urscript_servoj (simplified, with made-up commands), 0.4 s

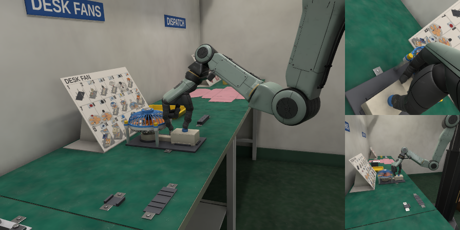R joints 27 6 113 28 -96 -46, 527 -107 877, -2 -1 -100, 89 46 -3, 17, tips 19 31 148, 20 82 150, 8 52 89, -14 49 79. Torso joints 664. Base. Camera 180 750 1156, 38 -89 -25, -92 -38 -6
servoj([0.4677, 0.1037, 1.9696, 0.4931, -1.6685, -0.7987])
rq_move(217)
set_thumb([0.019, 0.031, 0.148])
set_index([0.020, 0.082, 0.150])
set_middle([0.008, 0.052, 0.089])
set_ring([-0.014, 0.049, 0.079])
set_torso([0.664])
set_base([0.000, 0.000, 0.0000])

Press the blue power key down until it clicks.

servoj([0.4785, 0.1152, 2.0173, 0.5182, -1.7081, -0.7765])
rq_move(216)
set_thumb([0.020, 0.030, 0.149])
set_middle([0.007, 0.052, 0.089])
set_base([0.000, 0.000, -0.0004])
